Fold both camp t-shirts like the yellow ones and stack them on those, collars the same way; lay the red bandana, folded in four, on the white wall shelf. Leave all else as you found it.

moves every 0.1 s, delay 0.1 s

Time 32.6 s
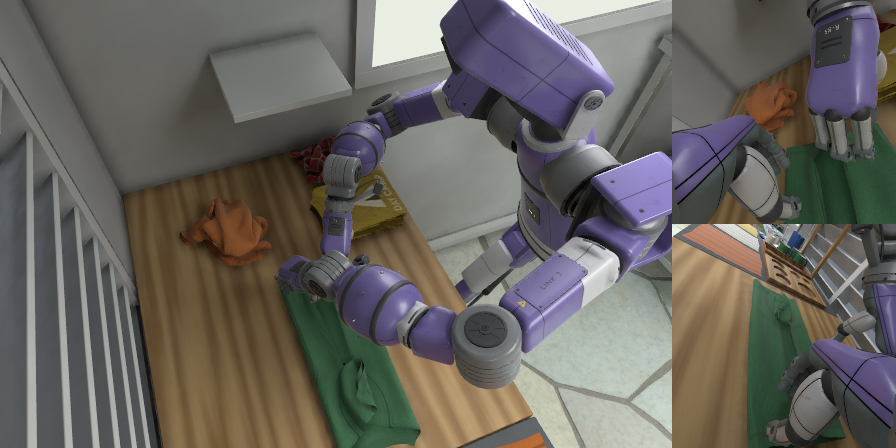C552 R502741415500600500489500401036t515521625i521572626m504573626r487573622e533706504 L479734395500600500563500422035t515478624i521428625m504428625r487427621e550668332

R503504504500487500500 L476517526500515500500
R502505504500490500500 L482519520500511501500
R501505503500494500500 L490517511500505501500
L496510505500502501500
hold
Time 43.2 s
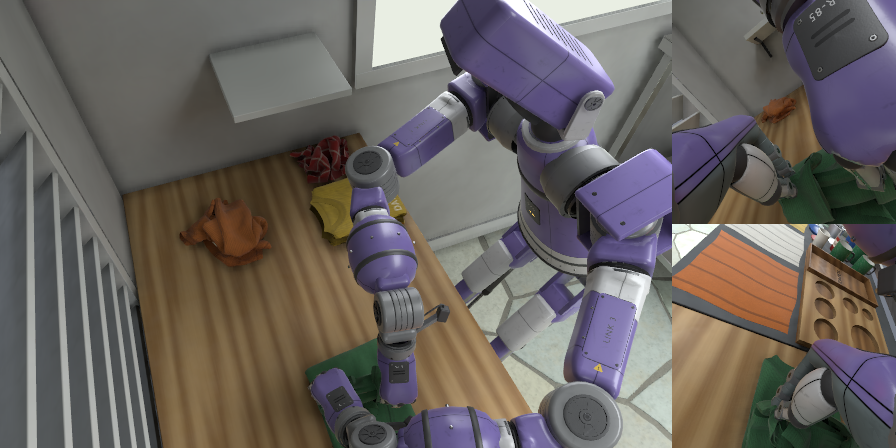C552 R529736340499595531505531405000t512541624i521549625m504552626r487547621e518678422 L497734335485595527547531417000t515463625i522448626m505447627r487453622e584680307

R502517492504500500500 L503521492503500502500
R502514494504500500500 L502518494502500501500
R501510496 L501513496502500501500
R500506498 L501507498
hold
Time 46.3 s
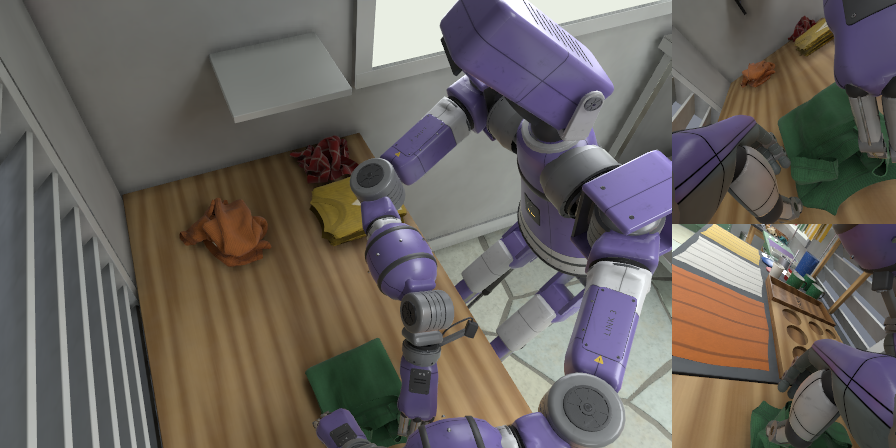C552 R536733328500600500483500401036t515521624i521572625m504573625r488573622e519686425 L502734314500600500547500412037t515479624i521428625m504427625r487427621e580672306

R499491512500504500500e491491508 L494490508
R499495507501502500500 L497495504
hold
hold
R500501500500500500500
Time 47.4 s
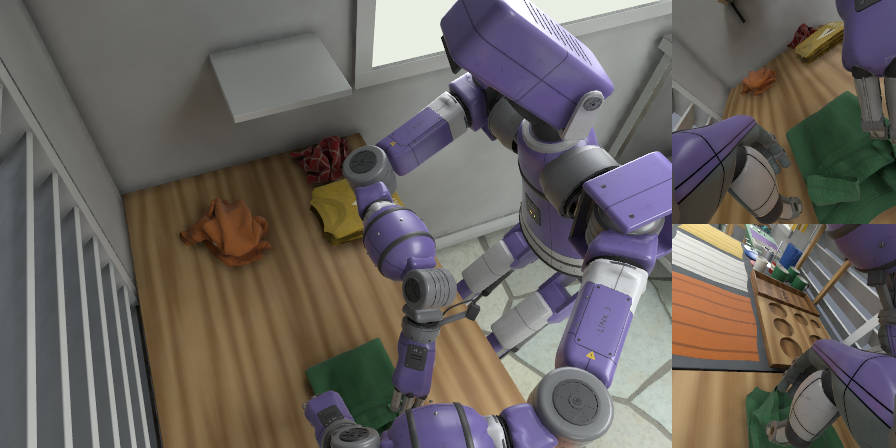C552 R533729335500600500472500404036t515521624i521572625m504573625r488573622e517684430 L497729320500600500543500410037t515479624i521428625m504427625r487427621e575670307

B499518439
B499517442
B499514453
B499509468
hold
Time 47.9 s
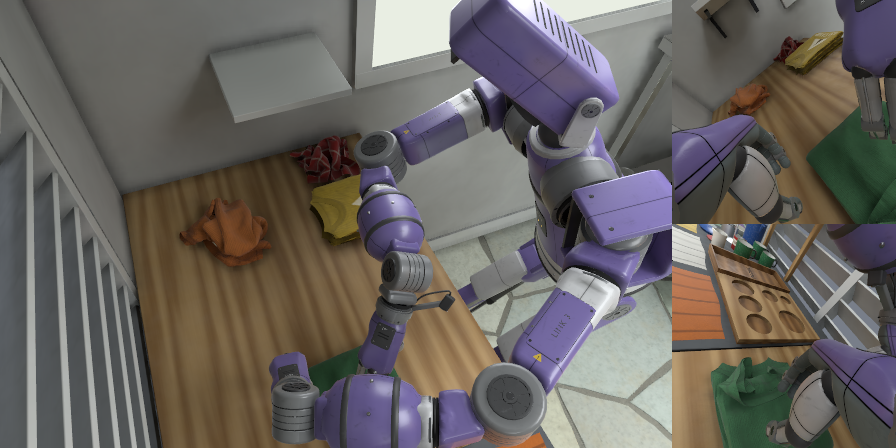C552 R520729345500600500453500412036t515521624i521572625m504573625r488573622e523684442 L480729337500600500523500403037t515479624i521428625m504427625r487427621e554670309

hold
hold
hold
hold
hold
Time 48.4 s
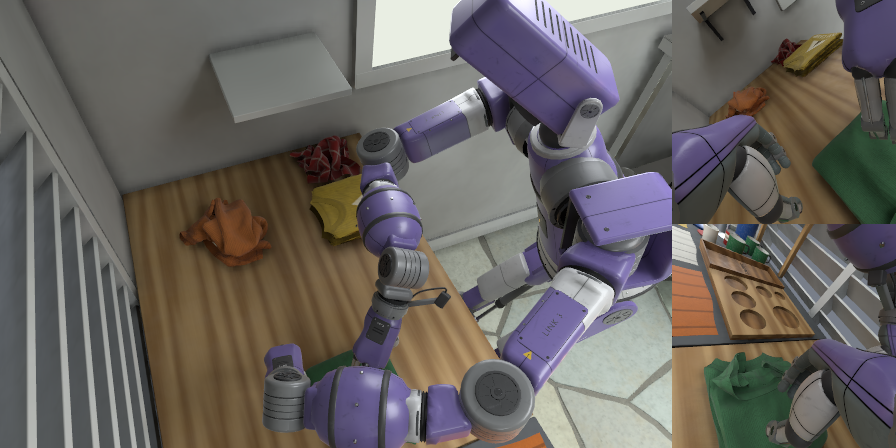C552 R518729346500600500451500413036t515521624i521572625m504573625r488573622e524684443 L479729340500600500521500402037t515479624i521428625m504427625r487427621e552670310

hold
R501500503500504500500 L501500501500500499500
R502500505500508499500 L501500503499500498500
R504501508499513498500 L502500505499500498500
R505502511499516498500 L503501506499501498500
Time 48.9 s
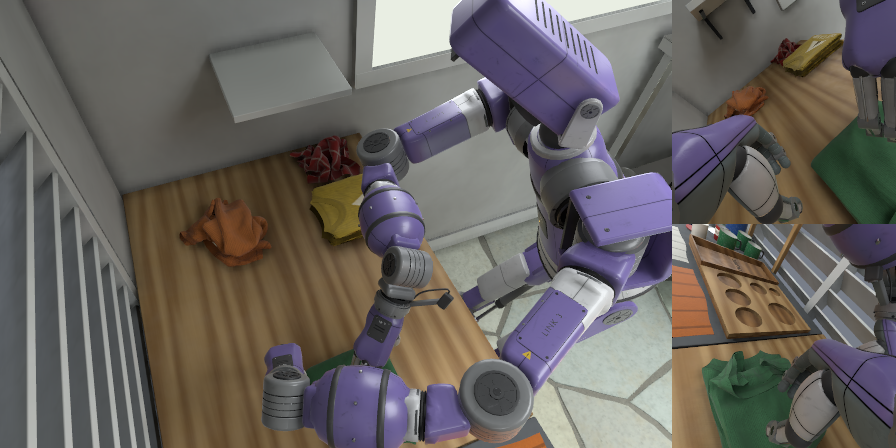C552 R519729348501600500442500419036t515521624i521572625m504573625r488573622e524685444 L479729341502600499521499402037t515479624i521428625m504427625r487427621e552670310

R505502512500518498500 L503501505498501497500
R505502511500518497500 L503501506498500497500
R504502511499518497500 L503502506499500497500
R503502511499518498500e502505500 L503502506499500497500
R503503510499517498500e502503499 L503502506498501497500
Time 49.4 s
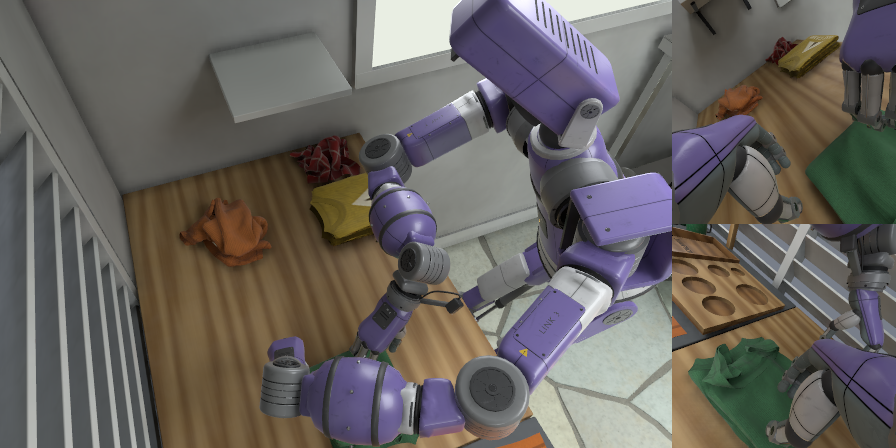C552 R521730354505600497420502440036t515521624i521572625m504573625r488573622e526690445 L481730343507600497520495402037t515479624i521428625m504427625r487427621e551670311

R503503510499518498500e501500498 L503503505498501497500
R503503510499518498500e499496497 L503503505499500497500
R502504509499517498500e500499496 L503504506499500497500
R501504509499517498500 L503503506499500498500
R501504509499518498500 L503503505499500498500
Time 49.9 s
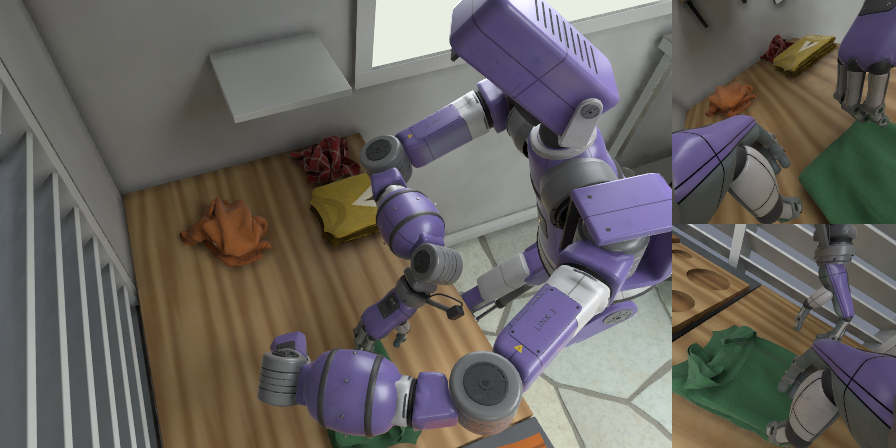C552 R523732360507599492404505473036t515521624i521572625m504573625r488573622e526691444 L483732347512599493519491402037t515479624i521428625m504427625r487427621e549670313

R501503508499518498500e502501495 L503504505499500498500
R500504508499518498500e500496495 L503504506499501498500
R498505507499518498500e501499495 L503504505499501499500
R499505507499518498500e504504495 L503505505498500499500
R499505507499518498500e503502495 L503505505498500499500
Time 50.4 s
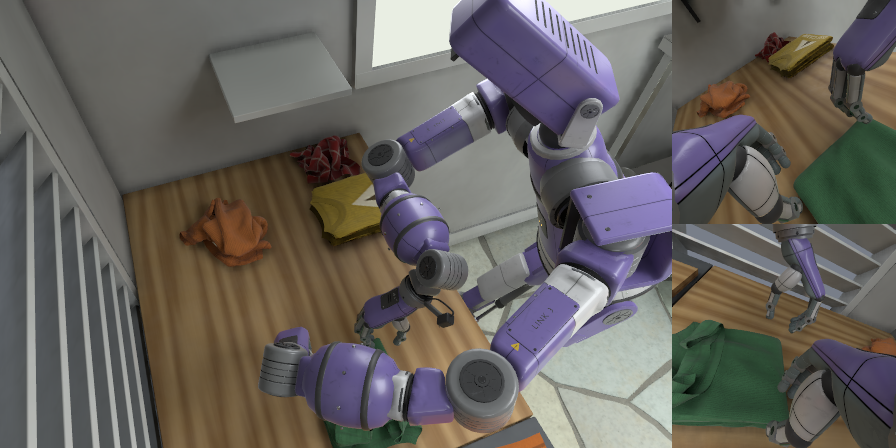C552 R523735364508599487401508507036t515521624i521572625m504573625r488573622e528692442 L485734349515598491518488402037t515479624i521428625m504427625r487427621e548670313

R497505507499518499500e500497495 L503504505499501499500
R496506506499518499500e499495494 L504506505
R496506505498518498500e499496494 L503507505499500499500
R495506504498517498500e502500495 L503507505499500499500
R494507504499517499500e504505495 L503508505499501499500
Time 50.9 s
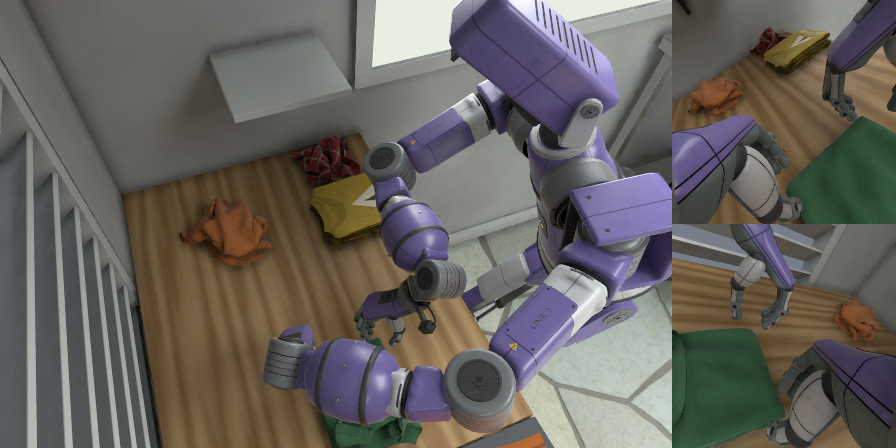C552 R521737367505598482408512537036t515521624i521572625m504573625r488573622e528690440 L487737352517598489517486403037t515479624i521428625m504427625r487427621e548671314

R493508504499518499500e503502495 L503508505
R493509503498518498500e501499495 L503510504
R494506502498514499500e501499496 L502507503
R496505501499510499500e502502497 L502506503499500499500
R497502501 L501503502
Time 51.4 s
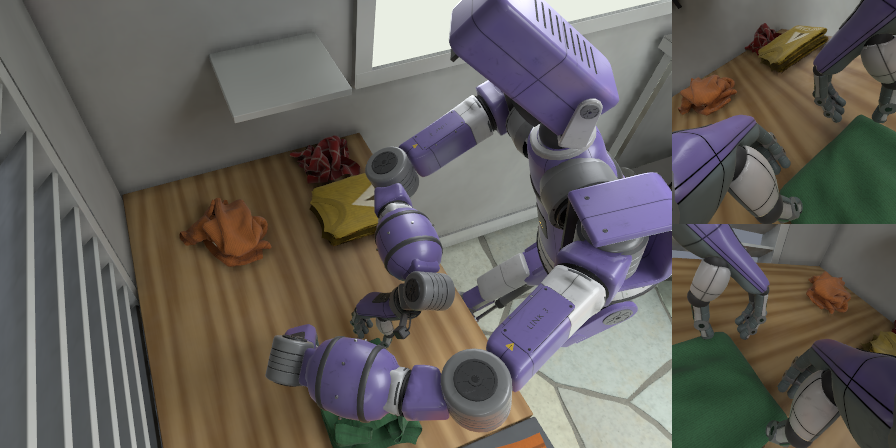C552 R517741368502598478423515562036t515521624i521572625m504573625r488573622e529691437 L488741354518598488516485402037t515479624i521428625m504427625r487427621e548673315

R499501500500501500500 L500501500500500500500
R500500500
hold
R500501500
R500504500 L500503500
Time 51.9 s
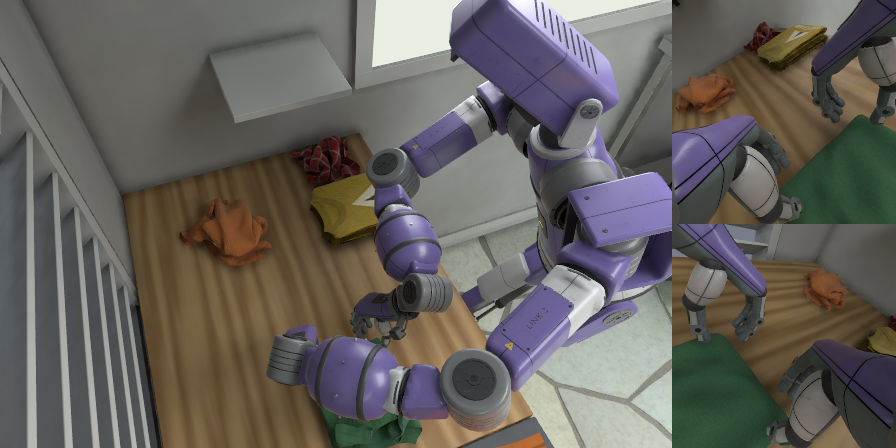C552 R517742368502598478425516564036t515521624i521572625m504573625r488573622e529692437 L488742354518598487516484403037t515479624i521428625m504427625r487427621e548673315

R500507499 L500507499
R500511499 L500512499
R500514499 L501514500
R500513500 L501513500
R500509500 L500509500
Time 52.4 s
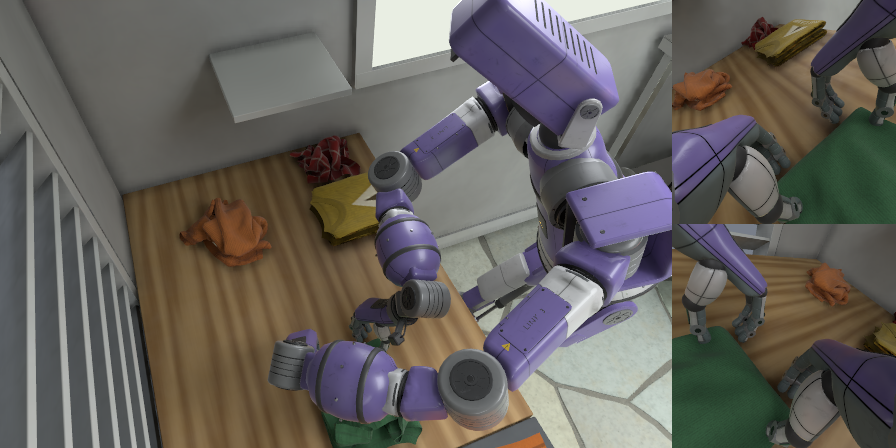C552 R517747368502598478425515564036t515521624i521572625m504573625r488573622e530694436 L489747354518598488516485403037t515479624i521428625m504427625r487427621e548676316

L500505500
L500502500
R500501500 Lt500499500
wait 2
R501501499t500500501m500500501r500499500 L500501499m500501500r500501500
R502501498t500504500i500496500m500496500r500495500 L500501497t500495500i500504500m500505500r500505500
R503501498 L500501496
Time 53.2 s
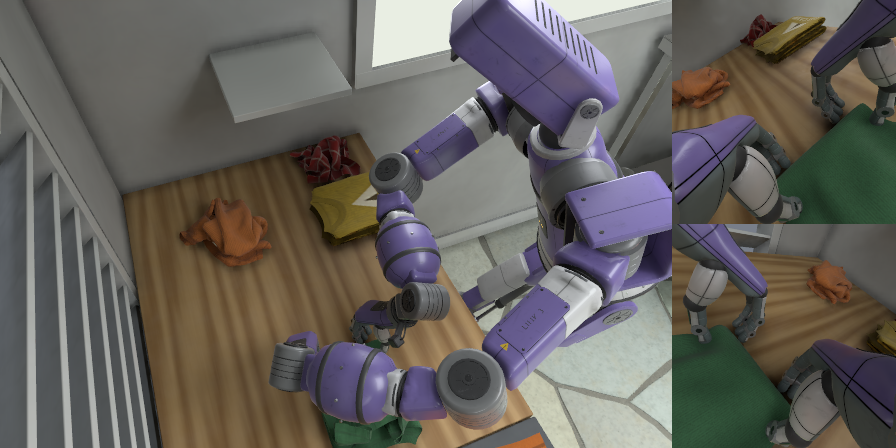C552 R517749368501598478425515564036t515521624i521572625m504572625r488573622e531695436 L489749354518598487516484403036t515479624i521428625m504428625r487428621e547677317

R503501498t500505500i500496500m500495500r500495500 L500500497t500496500i500504500m500505500r500505500
R502500498i500496500m500496500r500495500 L501500497t499496500i500504500m500505500r500505500
R502500498t500503500i500496500m500496500r500495500 L501500497t499496500i500504500m500505500r500505500
R502500498t499504500i500496500m500495500r500495500 L500501497t500496500i500504500m500505500r500505500
R502501498i500496500m500495500r500495500 L500501497t500496500i500504500m500505500r500505500
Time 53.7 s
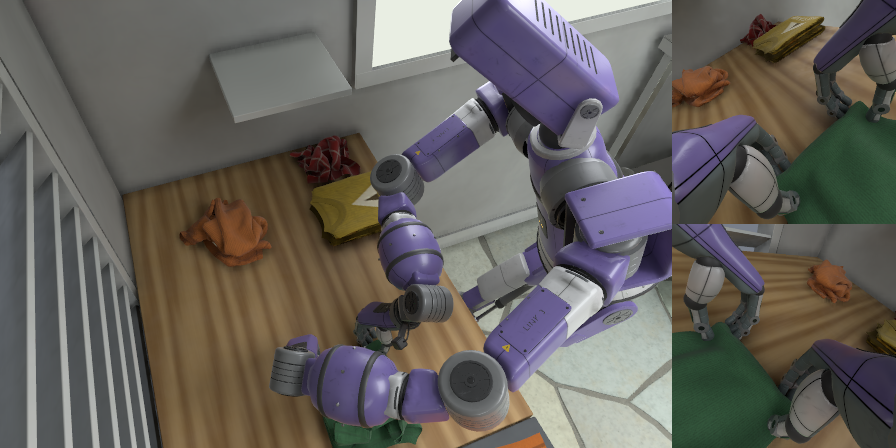C552 R519749367502598478425516564022t516528624i521566625m504565625r488564622e532695435 L489749352518598487516484403022t515472624i521434625m504436625r487437621e548677316

R502501497t499504500i500496500m500495500r500495500 L501500497t500496500i500504500m500505500r500505500
R502500497t500504500i500495500m500495500r500495500 L501500497t499496500i500505500m500505500r500505500
R502500498t500504500i500495500m500495500r500495500 L500500497t499496500i500505500m500505500r500505500
R502500498t500504500i500495500m500495500r500495500 L500500497t500495500i500505500m500506500r500505500
R501500498t500504500i500494500m500495500r500495500 Lt500494500i500506500m500506500r500505500
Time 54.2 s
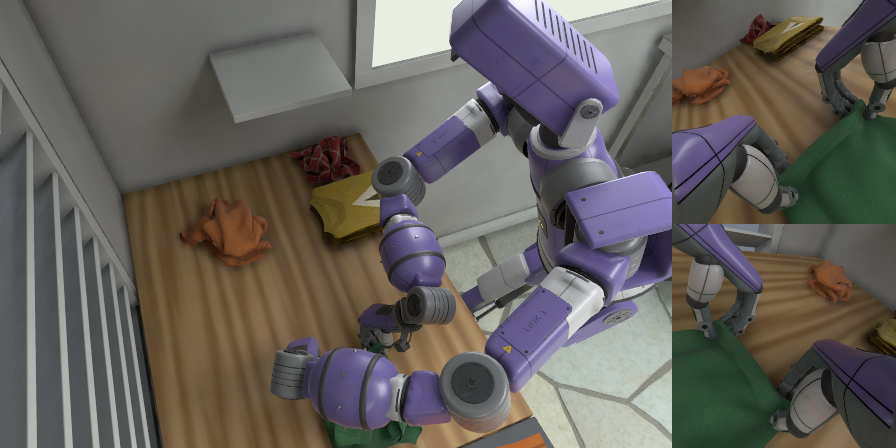C552 R519748366501598478425516564011t515533624i521561626m504557625r488556622e532695434 L489748351518598487516484403012t515468625i521440626m504443626r487444622e548677315

Rt500505500i500493500m500494500r500494500 L500500499t500493499i500507499m500507499r500505500
Rt500506499i500492499m500494499r500494500 Lt500497499i500508499m500508499r500505500
Rt500504499i500491498m500493499r500495500 Li500508499m500508498r500505500
Rt499503499i500490498m500493499 Lt499496499i500508499m500503498
Rt500515495i499490496m501495497 Li500508498m500501498
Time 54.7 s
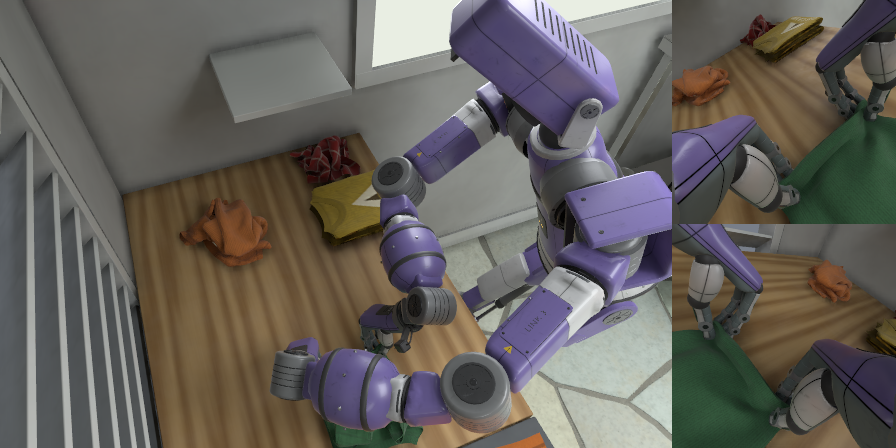C552 R520748365501598478425516564006t516532626i521554627m503552627r488547622e532695434 L489748350518598487516484403007t516470626i522446627m504449627r487453622e549677315

Rt503534486i498481491m501491494 Lt501478493i499511495m501508496
Rt506547475i497473486m502487492 Lt503462484i497519491m501513494
Rt506548472i497472485m502485491 Lt506451472i496526485m501517491
Rt506547473 Lm502516491
Ri497471485m504485492 Li496527485
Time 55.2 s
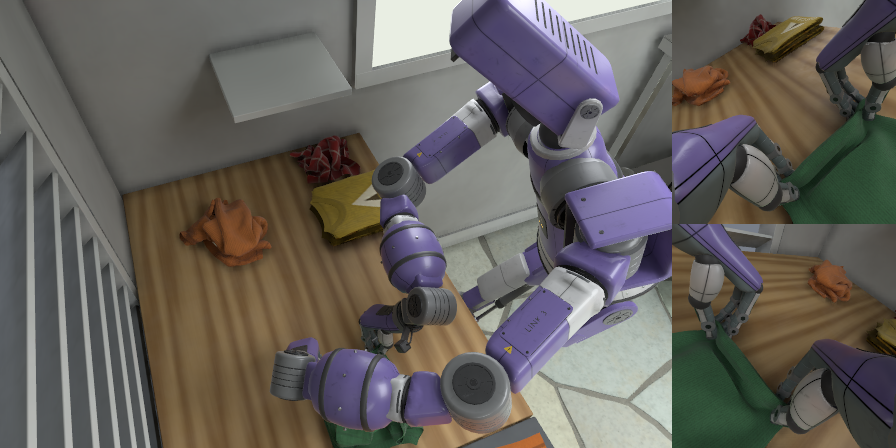C552 R520748365501598478425516564002t516535625i522554626m501552626r488547622e532695434 L489748350518598487516484403002t517466625i522448626m504450626r487453622e549677315

Lm501516491
R500499500m503484491 L500500499t505454473i497528485m502517491
R501495497 L501495497i497529485
R503489494 L502489493e503491494
R504482491i497470484 L504482488t505454473i497530484
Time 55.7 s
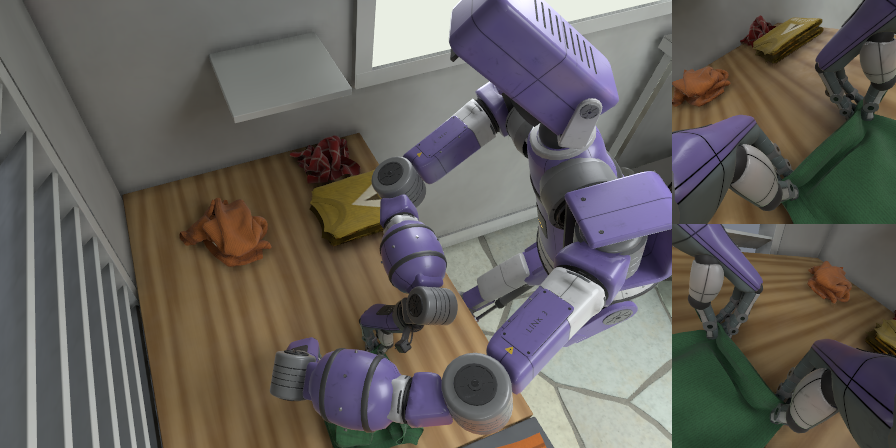C552 R520746364502598478425516564002t516536625i521554626m503552626r488547622e532694432 L490746349518598487516484403001t516465625i521447626m503450626r487453622e550675314

R504477489e498486489 L506477486
R505474488t506547472e495478487 L506474485t505453473
R505474490e495477488 L506474485
R504475490500499500500e496477489 L507474485500499500500
R504475489500498500500e496474489 L507474484501498500500
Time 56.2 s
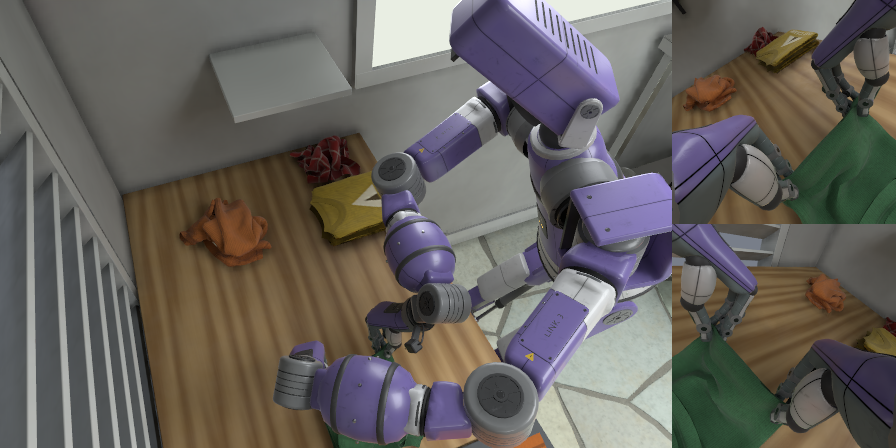C552 R522734359501598478425515564002t516536625i521553626m503553626r488547622e531686427 L493734342518598487516485403001t516465625i521447626m503450626r487453622e554670308

R504475489501496501500e497472488 L507474483502496500500
R503475490502495502500e498472489 L507474483503495500500
R503474491502494503500e498471491 L506473484503494500500
R502473493502492503500e498470493 L505472487504492501500
R500471497503491504500e498472496 L504470491505491501500
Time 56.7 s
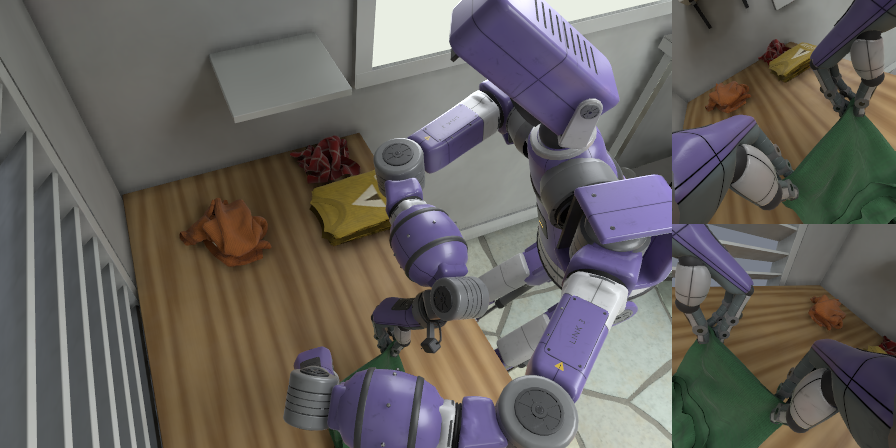C552 R524718353499598481418510556002t516536625i521553626m503553626r488547622e529668420 L497718333518598495527490404001t516465625i521447626m503450627r487453622e563663300

R497470500503491505500e497471500 L502470495505490501500
R494472504503490505500e495468505 L500472497506489502500
R491474507503489506500e493472511 L499474497507488503500
R488476508503489506500e493478513 L498476497507487503500
R488478509503490506500 L499478497506488503500
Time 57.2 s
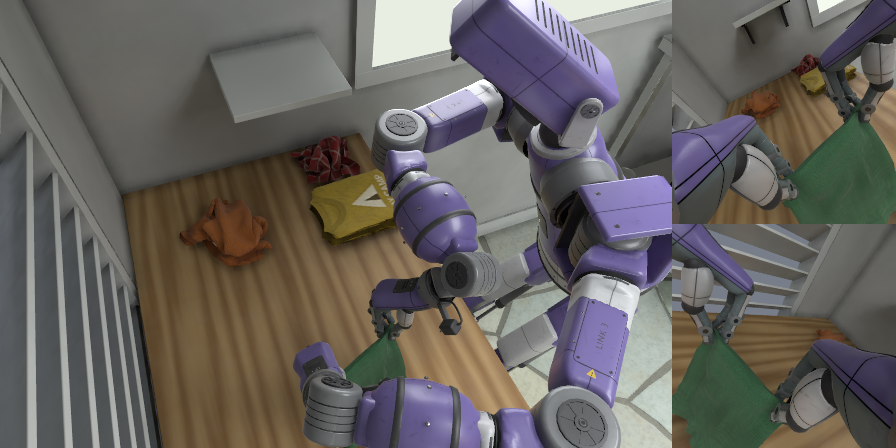C552 R520703355492599486408498539002t516536625i521554627m503553626r488547622e527653424 L497703331513599509547502412001t516465625i521447626m503450627r487453622e571659295

R490483509502492506500 L499483498505490503500
R493489507501494504500 L499489499504493502500
R496495503501497502500
R498498501
L500500499
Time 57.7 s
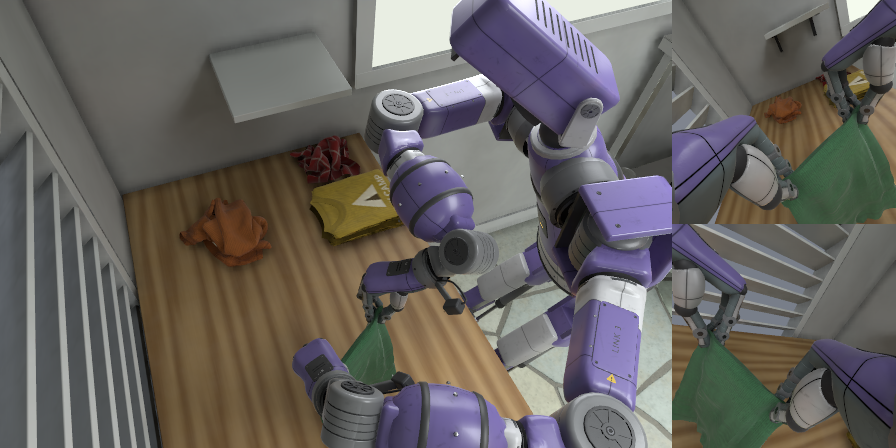C552 R516698358487598488405491530002t517536625i521554627m503553626r488547622e525649428 L496698331508598516556509418001t516465625i521447626m503450627r487453622e575658294

hold
hold
L500500500
hold
hold
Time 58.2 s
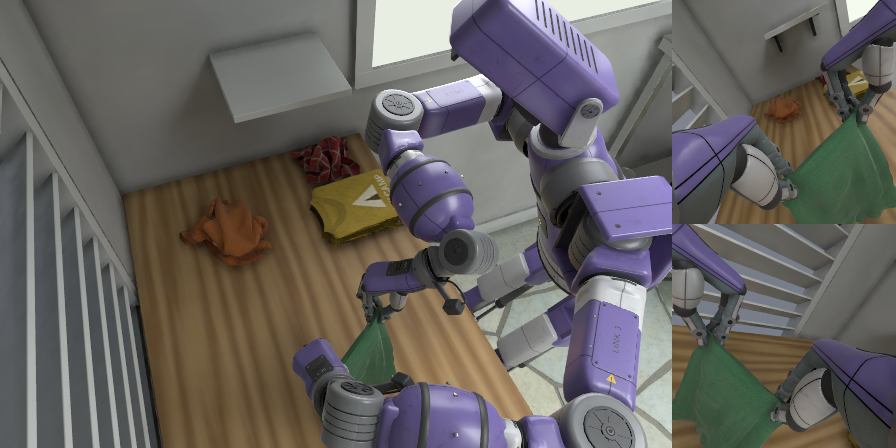C552 R516698358487598488405491531002t517536625i521554627m503553626r488547622e525649428 L496698331508598516556509417001t516465625i521447626m503450627r487453622e575658294

hold
hold
hold
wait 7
B499499500
B492497498
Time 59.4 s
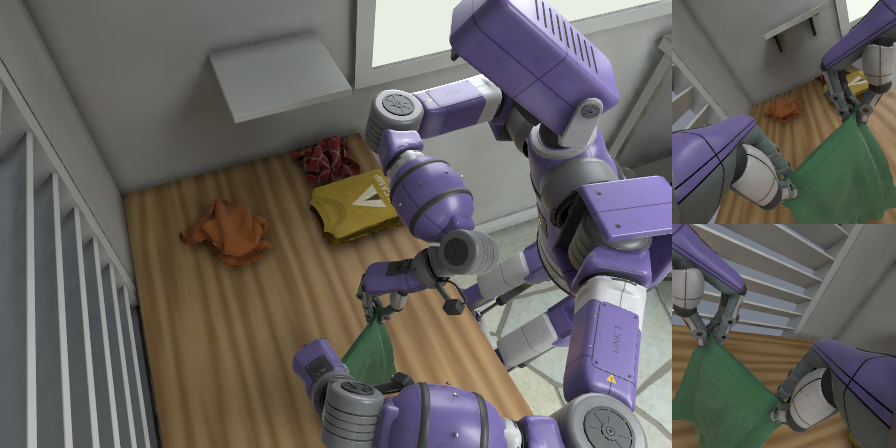C552 R516698358487598488405491531002t517536625i521554627m503553626r488547622e525649428 L496698331509598516556509417001t516465625i521447626m503450627r487453622e575658294

B480493495
B466489493
B455485490
B448482488
B444481487
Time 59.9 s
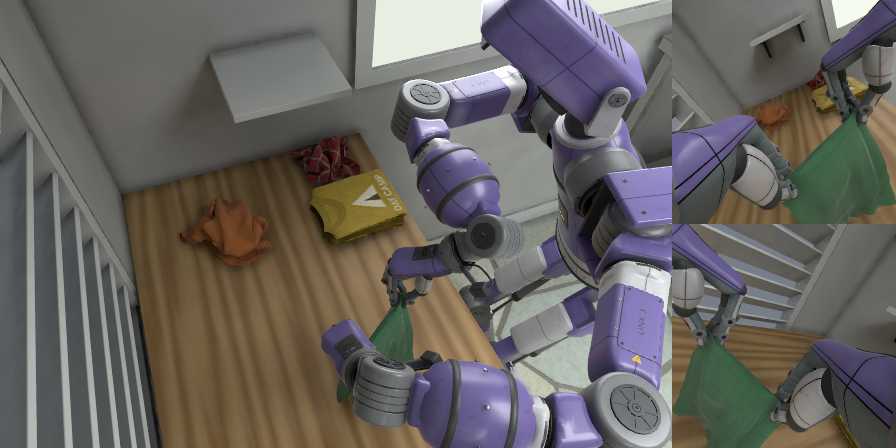C552 R530698368487598488406491533002t517536625i521554627m503553626r488547622e538649436 L510698341509598516554509416001t516465625i521447626m503450627r487453622e586658300

B443481488
B448483489
B454485490
B465488492
B479492495
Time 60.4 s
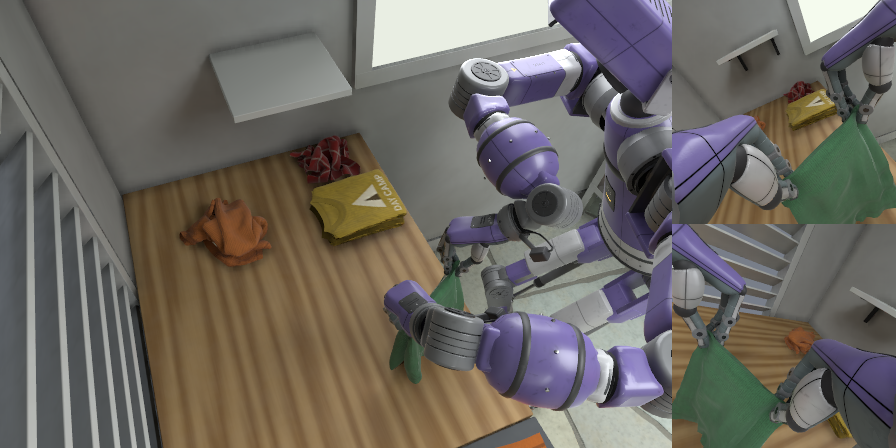C552 R558698385486598489408491537002t517536625i521554627m503553626r488547622e570649453 L536697359509598515550509414001t516465625i521447626m503450627r487453622e611658316

B492497497
hold
hold
hold
hold
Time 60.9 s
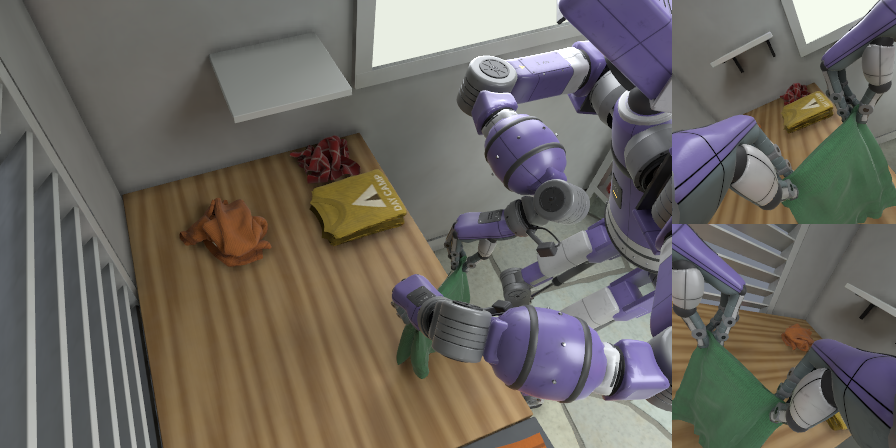C552 R558698386486598489408491538002t517536625i521554627m503553626r488547622e572649454 L536698360510598515549509413001t516465625i521447626m503450627r487453622e612658317

hold
hold
hold
hold
hold
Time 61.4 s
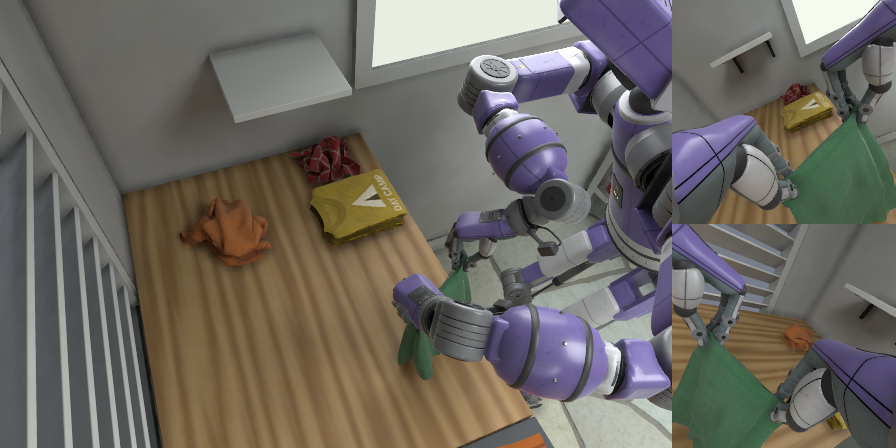C552 R559698386486598489408491538002t517536625i521554627m503553626r488547622e572649455 L536698360510598515549509413001t516465625i521447626m503450627r487453622e613658317

hold
hold
hold
hold
hold
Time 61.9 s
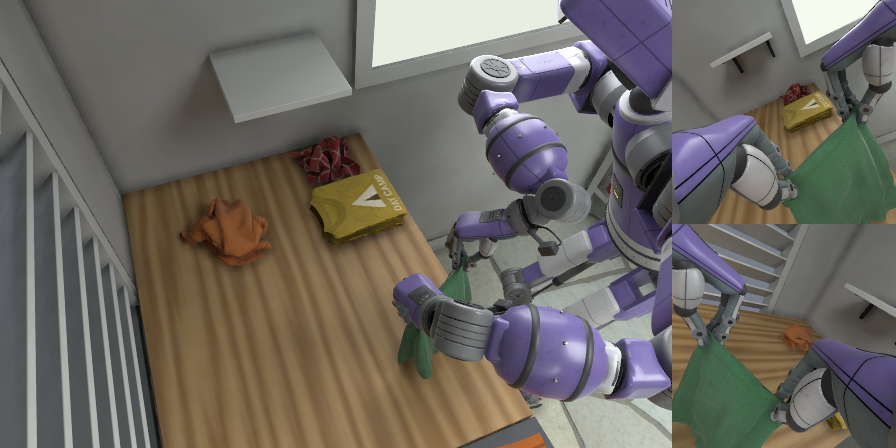C552 R559698386486598489408491538002t517536625i521554627m503553626r488547622e572649455 L536698360510598515549509413001t516465625i521447626m503450627r487453622e613658317

R496500503501498501500 L498500501501498501500
R492499506501495503500 L497499502503495502500
R487499510501492505500 L495499504504492502500
R484499513502491506500 L493499506505490503500
R481499514502490506500 L492499507505489504500
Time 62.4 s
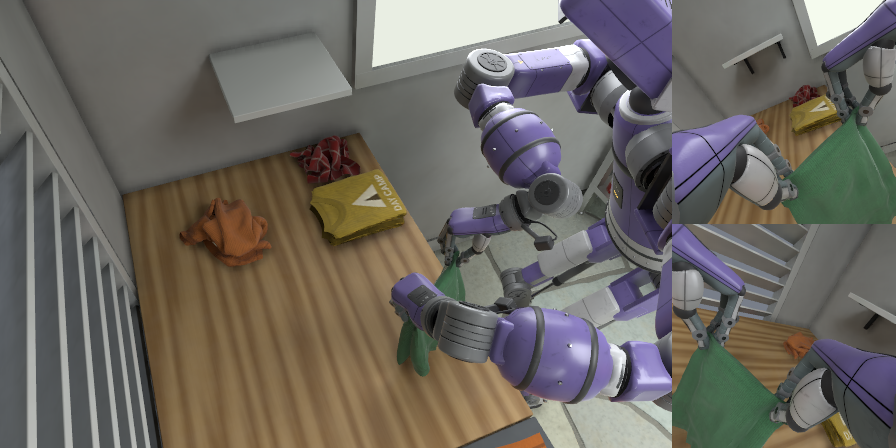C552 R553698390481598490405484528002t517536625i521554627m503553626r488547622e570647461 L534698362504598522558515420001t516465625i521447626m503450627r487453622e615659316

R481499514501490506500e493502526 L492499507505489505500
R481499515501489506500e493507528 L491499508505488505500
R481500515501489506500 L491499509505488505500
R479500515501490507500 L491500509505489505500
R479499515500490507500 L491500510505489505500
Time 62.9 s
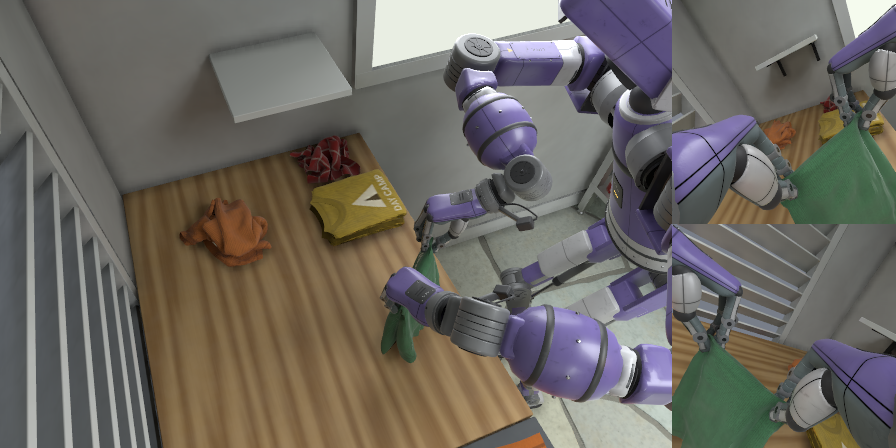C552 R543697397473595487404474510002t517537625i521554627m503552626r488547622e568648473 L529697366491595529571526434001t516464625i521447626m503449627r487453622e619660314

R478499516500490507500 L490500511505489505500
R478499517500490507500 L489500512504489506500
R477500518500490508500 L489500512504489506500
R477500518499490507500e503498533 L488500513504489507500
R476501519499490507500 L488500514503489507500
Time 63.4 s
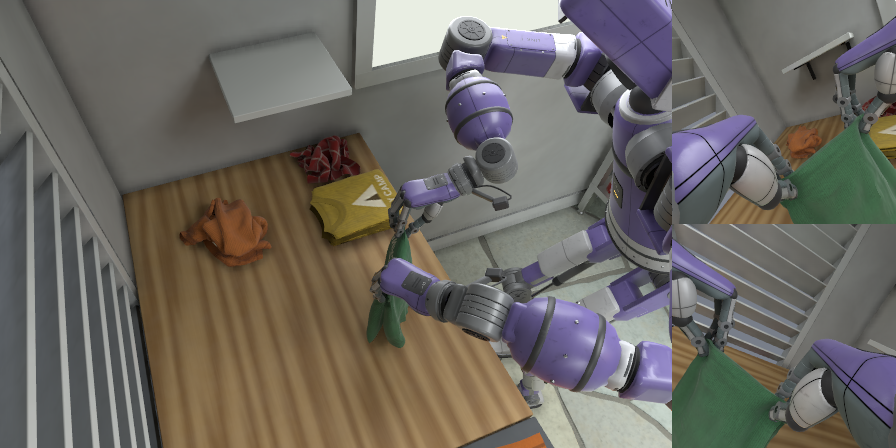C552 R531697405463591482408461492001t518537625i521555627m503552626r488547622e567648489 L523697372476591533579539453001t515464625i521447626m503449627r487453622e620661314

R474500520498490508500 L487500515503490507500
R475502520498490507500 L488501516503490506500
R475500520498491507500 L488501516503491506500
R474500520498491507500 L487501517503491507500
R473501520498491506500e508507525 L485501517503491507500m503518489
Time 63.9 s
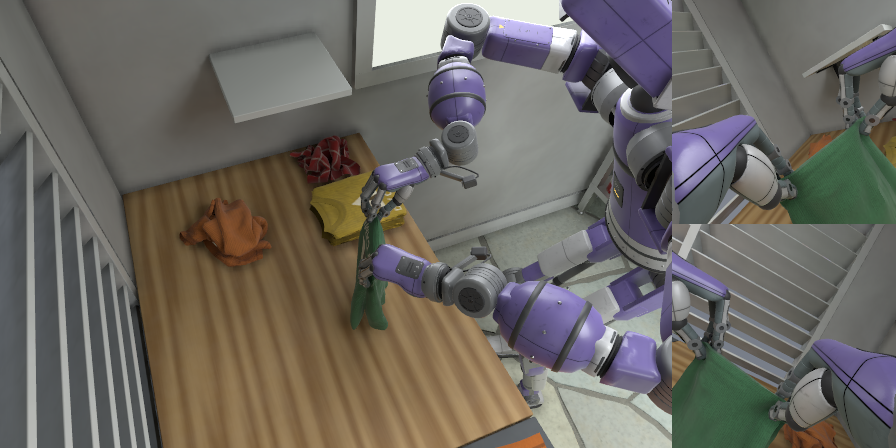C552 R515697417454584470419447476001t519538625i521555627m503552626r488547622e571652509 L515697382457584532580552471001t515464625i521447626m503449627r487453622e615664316

R473501520497492506500e508507523 L484500517502491507500
R473501520497493506500e508511520 L485500518502491507500e484523512
R473501520497493506500e507513516 L485500519502492507500
R473501520497493506500e507515515 L484500519501492507500
R473501520497493506500t503544473e507519513 L484502520501492507500
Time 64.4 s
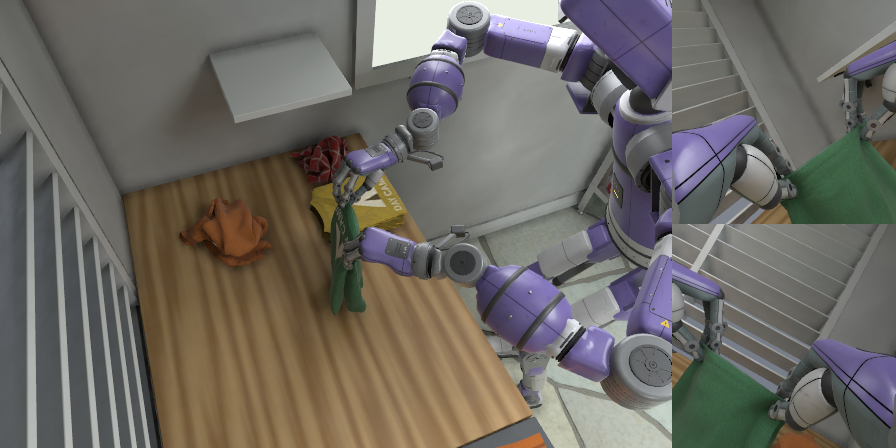C552 R502697426451578461428438467001t519538625i521555627m503552626r488547622e574656518 L507697392444578528577562484001t515464624i521447626m504448628r487453622e608674321

R473502520496493506500e507522511 L484502521501493507500
R473501520496494506500 L484501521501494507500
R474503519497495505500 L485503521500494506500
R478502517497496504500 L487502517500495505500
R485502512498497502500 L490501512500497503500
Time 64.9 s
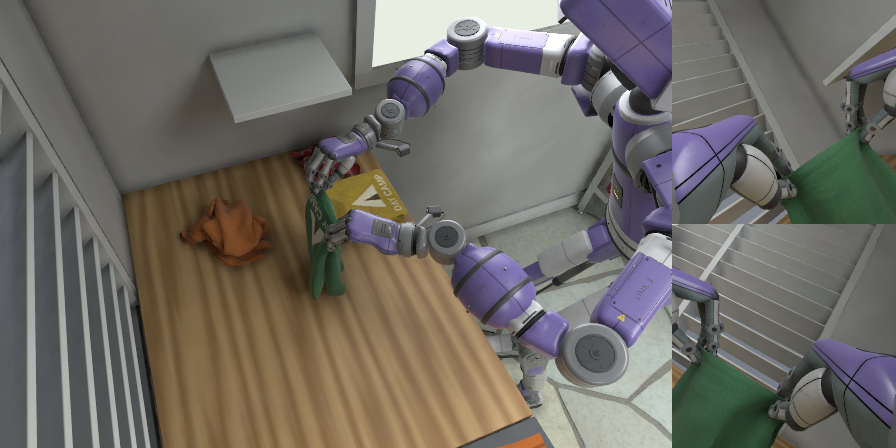C552 R488698436449570451439430463001t519538625i521556627m503552626r488547622e577667522 L498698403432570522571570494001t515463624i521447626m504448628r487453622e599687333

R492500506 L495500506
R498499501499500501500
R500499500
hold
hold
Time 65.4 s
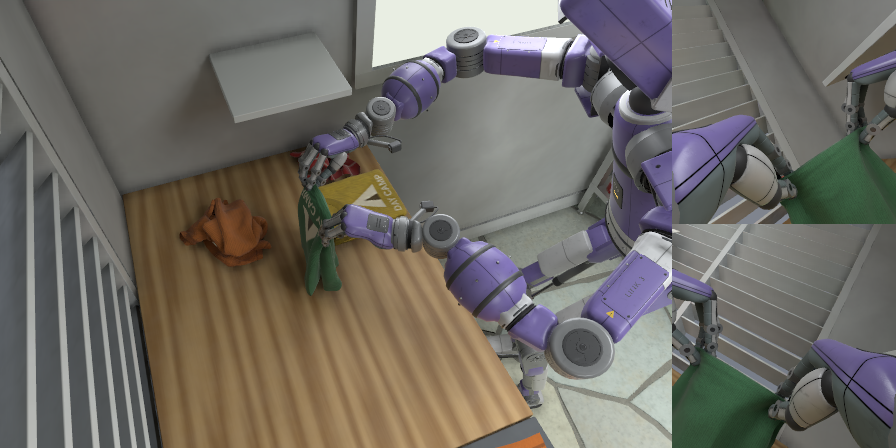C552 R485698438448569449441428463001t519538624i521556627m503552626r488547622e578673522 L496698405430569520570572495001t515463624i521447626m504448628r487453622e596690338

hold
hold
hold
hold
hold
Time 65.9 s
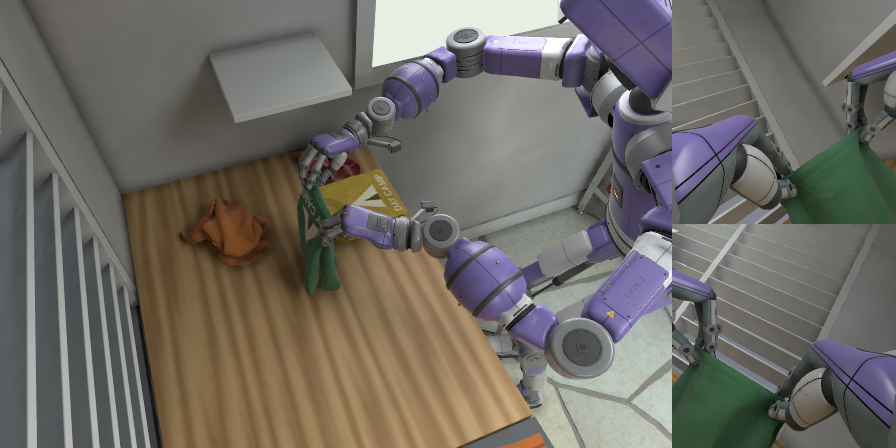C552 R485698438448569449441428463001t519538624i521556627m503552626r488547622e578673522 L496698405430569520570572495001t515463624i521447626m504448628r487453622e596690338

hold
hold
hold
hold
hold
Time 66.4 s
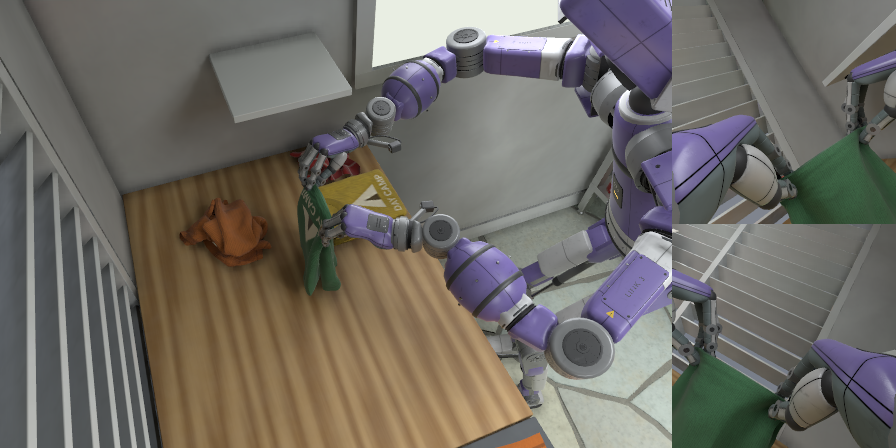C552 R485698438448569449441428463001t519538624i521556627m503552626r488547622e578673522 L496698405430569520570572495001t515463624i521447626m504448628r487453622e596690338

hold
hold
hold
hold
hold
hold
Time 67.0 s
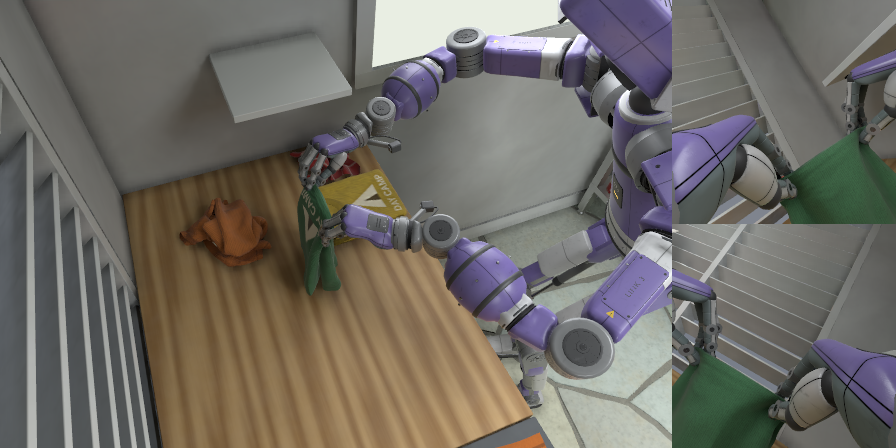C552 R485698438448569449441428463001t519538624i521556627m503552626r488547622e578673522 L496698405430569520570572495001t515463624i521447626m504448628r487453622e596690338

hold
R496500501498499503500 L497501503501499503500
R490501504497498505500 L493502505501498507500
R485504508495498507500 L489505509500498510500
R481504512494499509500 L486504512500498511500
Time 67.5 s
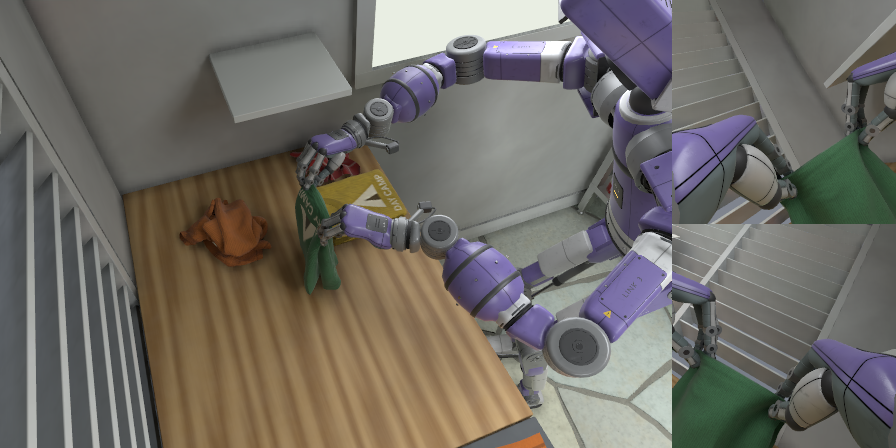C552 R483698438447566447445425463001t520538624i521556627m503552626r488547622e579679520 L494699406427565520566575497001t515463624i521447626m504448628r487453622e596693340

R481507516494499509500 L486505516501499510500
R483506519495499508500 L487504518501499509500e494516526
R486505520496500505500 L488503519500499506500
R488502521497500503500 L489502520500499504500
R489501522 L490502522
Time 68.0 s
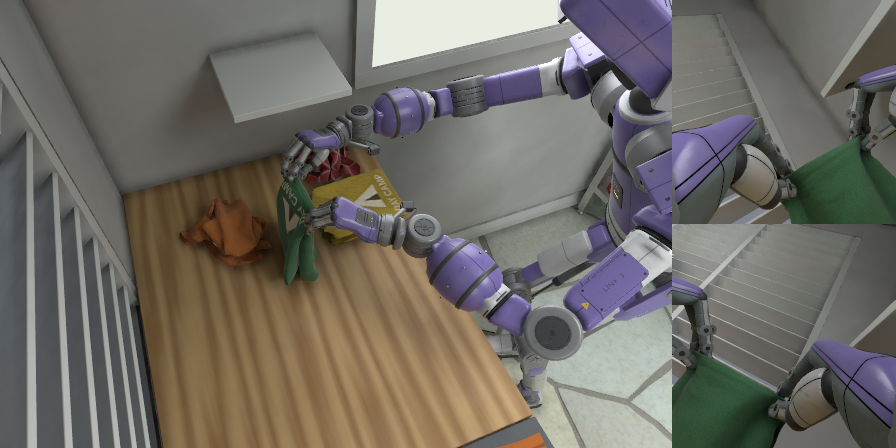C552 R474700447440553440456415470000t520538624i521556627m503552626r488547622e581696508 L486700415417553518553585498001t515463624i521447626m504448628r487453622e593702353

R489500522499500501500 L490502522500500501500
R489501522499501501500 L490500521500500502500
R491501521 L492501521e491500520
R497501520500500501500 L498501520
R504500519 L504501518
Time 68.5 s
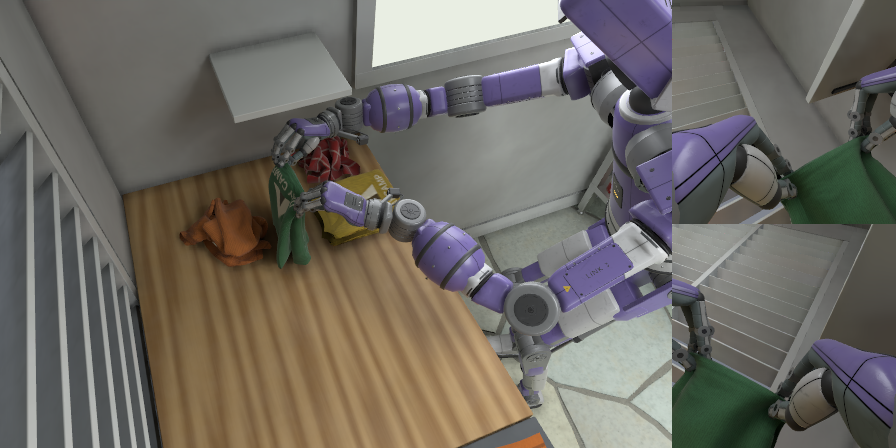C552 R468701459439550439458414472000t520539624i521556627m503552626r488547622e578693505 L481701427415550518550586499001t515463624i521447626m504448628r487453622e588704365

R512500515 L513501514
R519501513 L520501512
R522501511 L522500510
R522501510 L522501509
R522501509500500499500 L522501509500500499500e506505496
